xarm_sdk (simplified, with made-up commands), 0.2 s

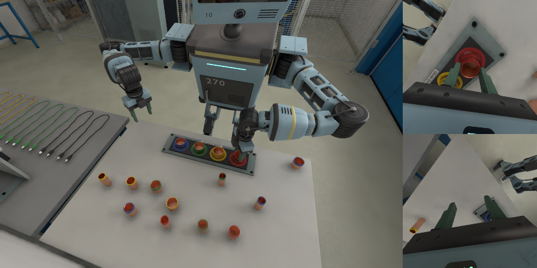R 366 -332 148, -1 0 -100, -87 49 1, 65. L 382 138 59, 0 -1 -100, 87 49 0, 43. Base. Camera 876 118 727, -63 -20 -75, -30 95 0
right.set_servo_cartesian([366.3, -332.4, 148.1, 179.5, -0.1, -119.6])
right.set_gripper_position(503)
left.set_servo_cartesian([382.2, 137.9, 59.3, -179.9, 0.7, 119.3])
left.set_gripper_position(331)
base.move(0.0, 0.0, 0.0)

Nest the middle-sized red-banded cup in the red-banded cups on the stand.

right.set_servo_cartesian([366.1, -332.4, 147.8, 179.5, -0.1, -119.6])
left.set_servo_cartesian([382.2, 138.0, 59.2, -179.9, 0.7, 119.4])
left.set_gripper_position(447)
base.move(0.1, 0.0, 0.0)
